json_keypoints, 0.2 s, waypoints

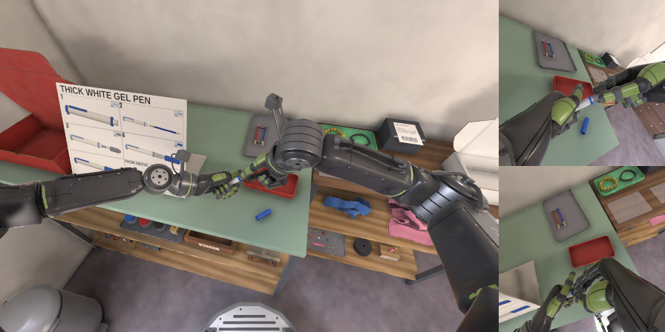R 432 5 155, 9 75 -66, 52 -60 -61, 3, tips 15 36 125, 25 54 126, 6 56 125, -10 40 64, -21 40 57. L 405 19 81, -46 -79 -40, -89 38 26, 0, tips 54 -100 78, 23 -46 56, 5 -44 53, -12 -42 49, -29 -43 47. Base. Head 0 49. Camera 101 1 570, 66 0 -76, 0 -100 0
{"right": {"points": [420.9, -84.3, 234.3, 425.6, 12.3, 162.4, 437.8, -1.6, 148.2], "thumb": [15.2, 36.5, 124.6], "index": [24.5, 54.0, 126.3], "middle": [5.8, 55.6, 125.4], "ring": [-9.8, 40.0, 63.7], "little": [-21.2, 39.6, 57.1]}, "left": {"points": [460.4, 113.5, 129.7, 396.4, 22.3, 83.9, 414.1, 14.7, 78.7], "thumb": [53.6, -100.3, 77.9], "index": [22.7, -45.9, 56.5], "middle": [5.2, -43.9, 53.0], "ring": [-12.1, -42.1, 48.6], "little": [-29.0, -42.8, 47.3]}, "base": [0.0, 0.0, 0.000], "head": [-0.001, 0.854]}

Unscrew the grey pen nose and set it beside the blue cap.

{"right": {"points": [420.1, -85.8, 235.0, 422.9, 7.9, 159.4, 440.2, 0.1, 153.0], "thumb": [16.3, 51.7, 119.2], "index": [21.6, 44.0, 122.5], "middle": [5.5, 48.2, 122.0], "ring": [-9.8, 40.0, 60.8], "little": [-20.8, 39.5, 56.0]}, "left": {"points": [460.8, 113.0, 130.2, 397.0, 21.9, 84.1, 414.7, 14.3, 78.8], "thumb": [53.6, -100.3, 78.0], "index": [23.0, -47.0, 55.4], "middle": [5.2, -45.9, 52.4], "ring": [-12.2, -42.9, 48.5], "little": [-29.1, -42.9, 47.3]}, "base": [-0.1, 0.7, 0.001], "head": [-0.011, 0.838]}
